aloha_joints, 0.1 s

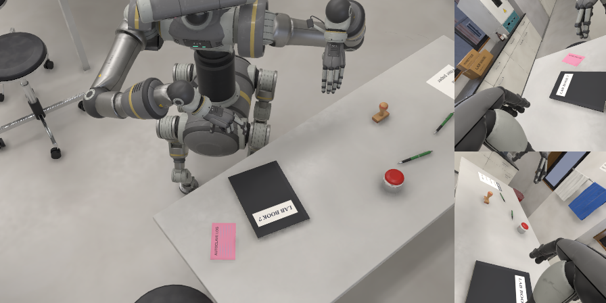R joints 109 16 -65 108 85 -68 -3, 565 141 252, 0 15 -99, -1 99 15, 81, tips 13 -11 103, 20 89 104, 5 90 105, -9 33 56, -18 33 50. L joints -10 60 99 138 100 -105 19, 392 417 330, 0 0 -100, -100 0 0, 81, tips 13 10 103, 18 -89 104, 3 -90 105, -11 -90 102, -24 -88 86. Torso joints 116. Camera 1527 326 1405, -60 -12 -79, -15 99 -4
[-0.169, 1.042, 1.732, 2.414, 1.742, -1.827, 0.331, 1.00, 0.013, 0.010, 0.103, 0.018, -0.089, 0.104, 0.003, -0.090, 0.105, -0.011, -0.090, 0.102, -0.024, -0.088, 0.086, 1.908, 0.287, -1.137, 1.891, 1.475, -1.184, -0.060, 1.00, 0.013, -0.011, 0.103, 0.020, 0.089, 0.104, 0.005, 0.090, 0.105, -0.009, 0.033, 0.056, -0.018, 0.033, 0.050, 0.116]

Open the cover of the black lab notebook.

[-0.145, 1.042, 1.719, 2.415, 1.738, -1.834, 0.331, 1.00, 0.013, 0.010, 0.103, 0.018, -0.089, 0.104, 0.003, -0.090, 0.105, -0.011, -0.090, 0.102, -0.024, -0.088, 0.086, 1.895, 0.276, -1.116, 1.890, 1.465, -1.211, -0.058, 1.00, 0.013, -0.010, 0.103, 0.020, 0.089, 0.104, 0.005, 0.090, 0.105, -0.009, 0.033, 0.056, -0.018, 0.033, 0.050, 0.114]
